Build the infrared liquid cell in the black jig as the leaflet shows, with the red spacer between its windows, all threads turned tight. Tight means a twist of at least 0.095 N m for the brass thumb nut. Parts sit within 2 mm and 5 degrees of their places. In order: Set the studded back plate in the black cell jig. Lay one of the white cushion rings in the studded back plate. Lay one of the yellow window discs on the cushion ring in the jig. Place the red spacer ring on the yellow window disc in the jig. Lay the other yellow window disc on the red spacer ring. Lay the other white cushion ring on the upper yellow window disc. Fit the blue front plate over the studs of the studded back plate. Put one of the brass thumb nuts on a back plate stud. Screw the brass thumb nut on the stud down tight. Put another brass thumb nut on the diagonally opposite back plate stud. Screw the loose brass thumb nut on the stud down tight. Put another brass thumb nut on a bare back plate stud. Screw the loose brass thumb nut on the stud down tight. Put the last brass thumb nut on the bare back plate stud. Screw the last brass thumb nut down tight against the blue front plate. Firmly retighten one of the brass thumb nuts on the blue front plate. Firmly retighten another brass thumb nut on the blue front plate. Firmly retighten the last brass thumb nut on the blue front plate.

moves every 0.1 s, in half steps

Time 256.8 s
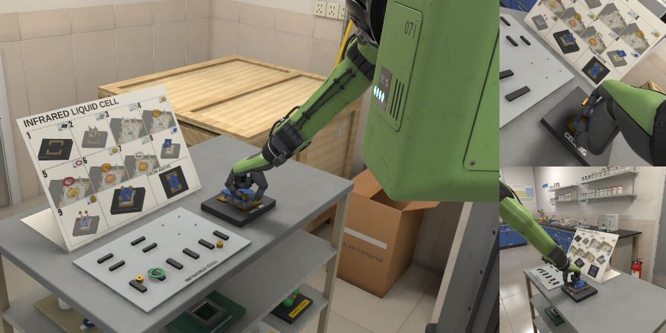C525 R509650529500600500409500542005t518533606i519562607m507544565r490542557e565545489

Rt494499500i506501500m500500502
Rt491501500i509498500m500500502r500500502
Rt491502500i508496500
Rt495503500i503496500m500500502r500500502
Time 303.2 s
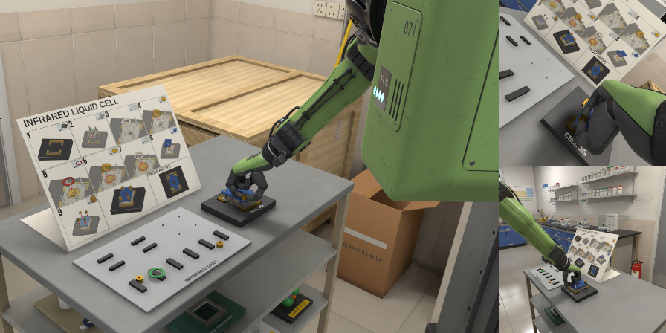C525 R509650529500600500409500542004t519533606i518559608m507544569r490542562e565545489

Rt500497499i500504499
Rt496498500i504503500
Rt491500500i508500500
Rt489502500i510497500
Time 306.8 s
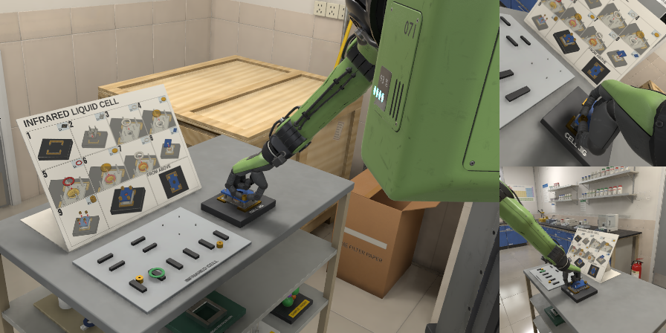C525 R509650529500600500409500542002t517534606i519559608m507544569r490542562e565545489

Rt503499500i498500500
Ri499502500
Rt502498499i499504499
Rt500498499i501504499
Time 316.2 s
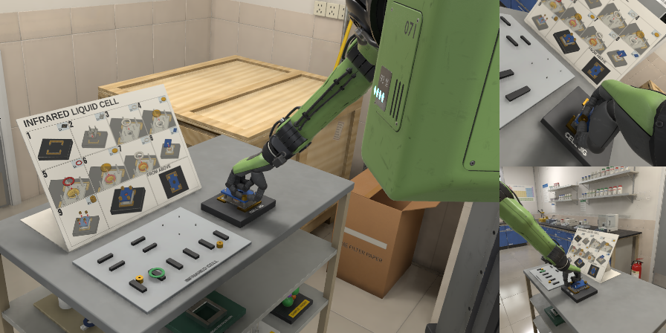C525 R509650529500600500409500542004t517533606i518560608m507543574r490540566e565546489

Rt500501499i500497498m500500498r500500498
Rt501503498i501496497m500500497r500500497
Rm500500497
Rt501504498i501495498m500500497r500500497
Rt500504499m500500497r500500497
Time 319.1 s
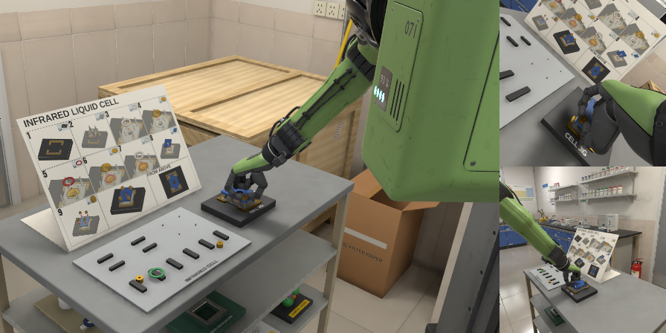C525 R509650528500600500409500542000t510537606i525557608m507544569r490541562e565545489

Rt506504498i497495497r500500501
Rt506504497i496496497
Rt507504497i496496497
Ri496495497
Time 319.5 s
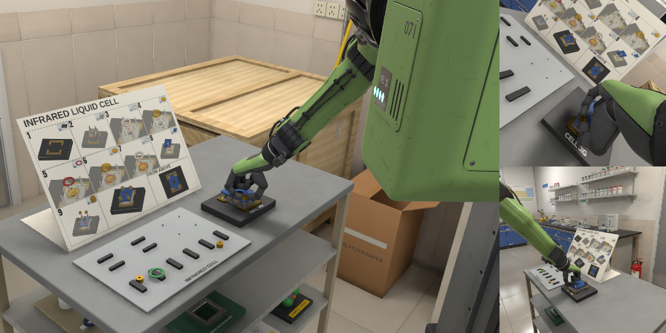C525 R509650528500600500409500542002t514535606i522558608m507544569r490541562e565546489

Rt506505497i497495497
hold
Rt503500500i499500500
Rt502499500i499502500
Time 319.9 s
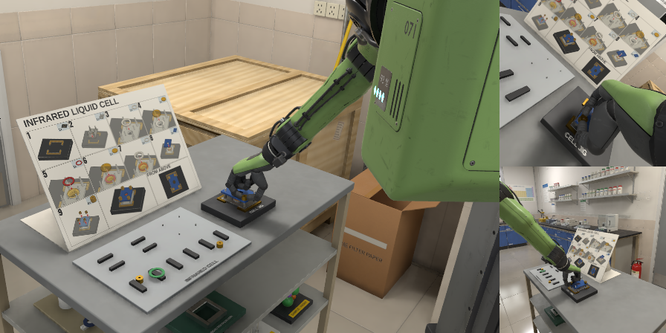C525 R509650529500600500409500542003t518534606i519559608m507544569r490541562e565546489

Rt502498500i499505500
Rt500498499i500504499
Rt495499499i504502499
Rt491500500i509499500
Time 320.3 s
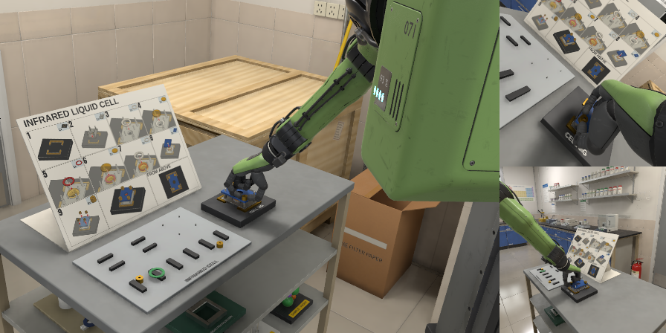C525 R509650529500600500409500542007t516532605i520563607m507544569r490541562e565546489

Rt489502500i510496500
Rt492503500i506495500
Rt498505500i501494499m500500501
Rt503507499i497493498
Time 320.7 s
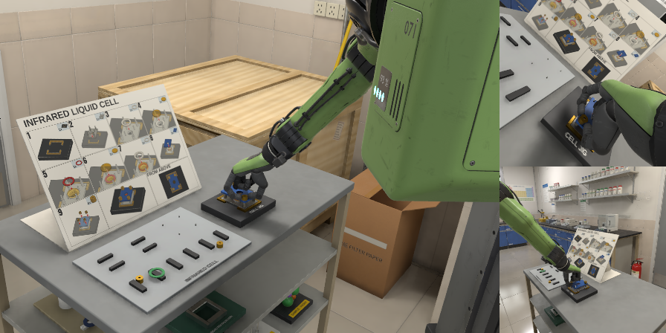C525 R509650528500600500409500542000t508536606i528557607m507544570r490541562e565546489

Rt505508499i495492498
Rt505505499i496495498
Rt505504498
Rt506503498i497496497
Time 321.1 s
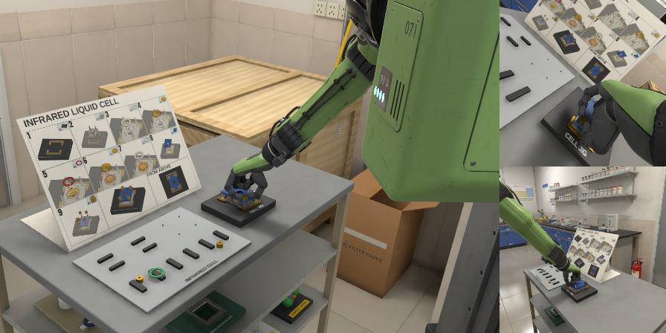C525 R509650528500600500409500542000t510537606i525557608m507544570r490541562e565545489

Rt506504497i496496497
Rt507504497i496496497
Rt507505497i496495497
Rt507505497i497495497
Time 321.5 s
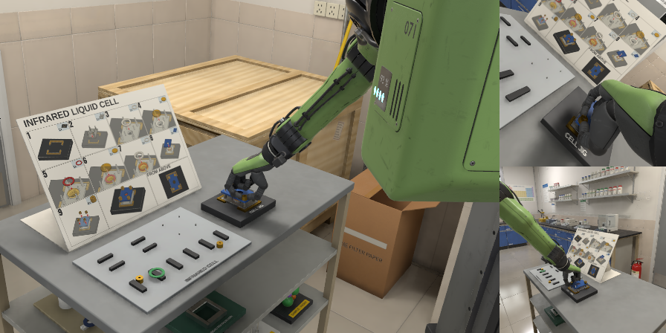C525 R509650528500600500409500542002t515535606i521559608m507544570r490541562e565546489

hold
hold
Rt502499500i499501500
Rt502498500i499504500
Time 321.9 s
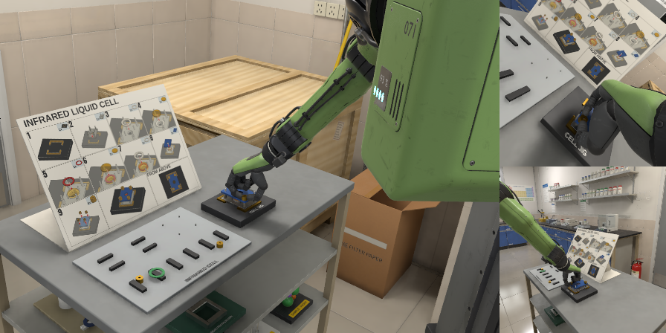C525 R509650529500600500409500542003t518534606i519559608m507544570r490541562e565546489

Rt502497500i499505500
Rt498498499i503503499
Rt493500500i507500500
Rt489502500i510497500
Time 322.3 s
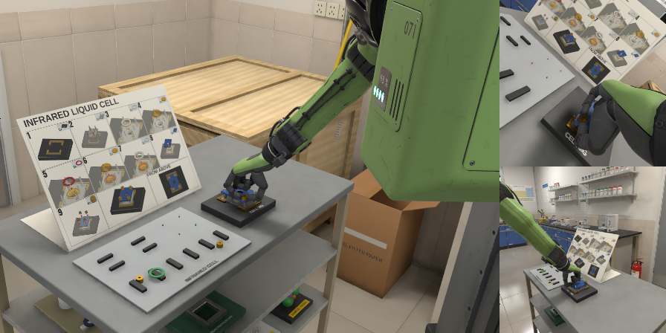C525 R509650529500600500409500542007t514532606i523563608m507544570r490541562e565546489

Rt490503500i508496500
Rt495504499i503495499
Rt501506499i498493498
Rt505508499i495492498
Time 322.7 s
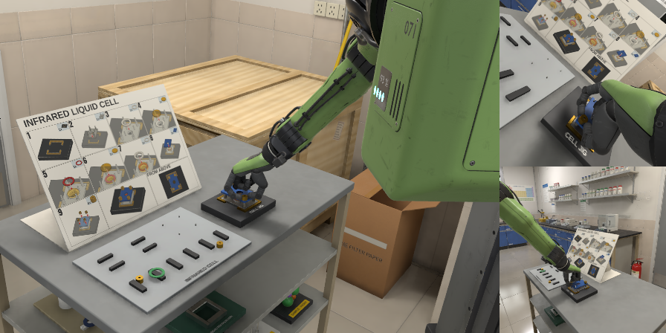C525 R509650528500600500409500542000t508537605i527556607m507544570r490541562e565546489

Rt506506499
Rt505504499
Rt506504498i497496497
Rt506503498i496496497
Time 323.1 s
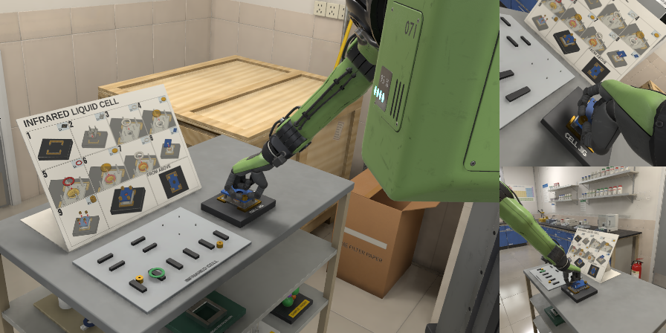C525 R509650528500600500409500542000t510537606i526557608m507544570r490541562e565545489

Rt507503498i495496497
Rt508504497
Ri496495497
Rt507505497
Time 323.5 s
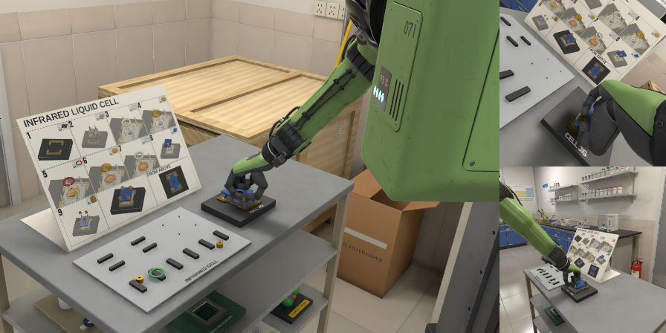C525 R509650528500600500409500542002t515535606i520559608m507544570r490541562e565546489

hold
Rt503499500i499500500
Rt503498500i499503500
Rt503497500i499505500
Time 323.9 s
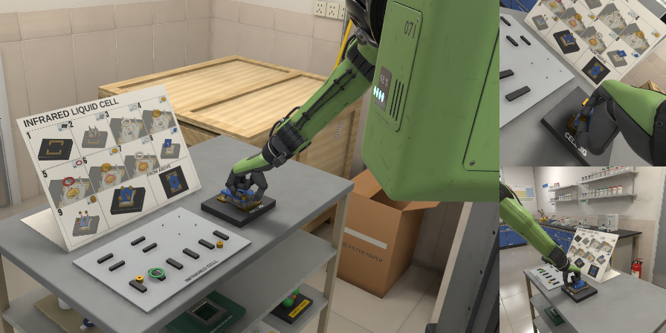C525 R509650529500600500409500542005t518533606i518561608m507544570r490541562e565546489

Rt500498499i501504499
Rt494500500i505501500
Rt490501500i509498500
Rt489502500i510496500
